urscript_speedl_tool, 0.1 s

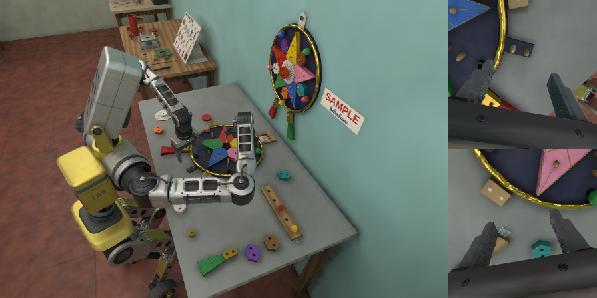R 108 803 758, 15 99 -3, 23 0 97, 69. L -163 806 781, 0 100 0, -76 0 -65, 70. Base. Camera 900, 0 70 71, 100 0 0

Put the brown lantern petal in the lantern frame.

speedl(in_tool([-0.016, -0.042, 0.002, 0.04, 0.02, 0.14]), a=5) # right
rq_move(95) # right
speedl(in_tool([-0.042, -0.004, 0.000, 0.00, -0.01, 0.07]), a=5) # left
rq_move(93) # left
set_base([0.000, 0.000, 0.00])
